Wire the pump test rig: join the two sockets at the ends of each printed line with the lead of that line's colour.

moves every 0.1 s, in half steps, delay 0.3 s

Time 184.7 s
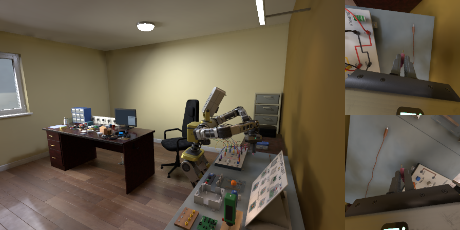C511 R645634568500600502405501468011e584586530 L676634628533594490569469435011e674577704

R448506568530456529500e525516509 L402510485475508550500
R447506568530458531500e534520514 L402510483478508551500
R447510570531458532500 L400516484481508552500
R449526569532460534500 L407534485482510549500e508554508
R453544563532466534500 L421554488483508542500e507560510
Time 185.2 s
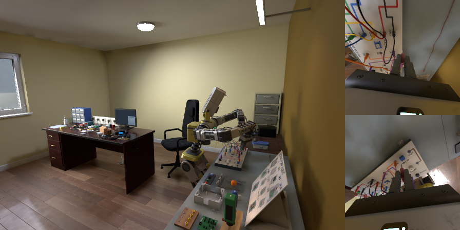C511 R632636585474594523425496433011e589592532 L651636625494594467574482435011e675587712

R467562545524476527500 L449568491488506529500
R482574523515484515500 L475570498495502515500
R493568509508492508500e510540509 L493558499
R497554503e501524502 L498544501
R500530500e497506497 L500526500500500500500
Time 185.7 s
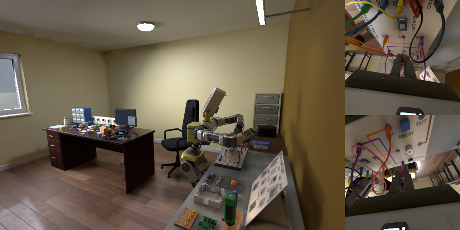C511 R621647600442575532450499413011e598606536 L631648621459580456573499431011e677602714

Re497504497
hold
hold
hold
hold
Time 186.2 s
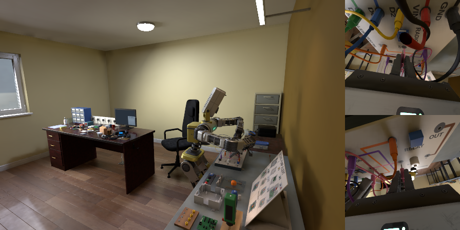C511 R620656601440573533452500412011e599609537 L631656621458579456573500432011e677605714

L501500502
R500504500502500499500 L502504504499502498500
R501508497504500498500 L502508504496500495500
R501508497 L503510503
R502508499 L503510501
R500510500 L500510500
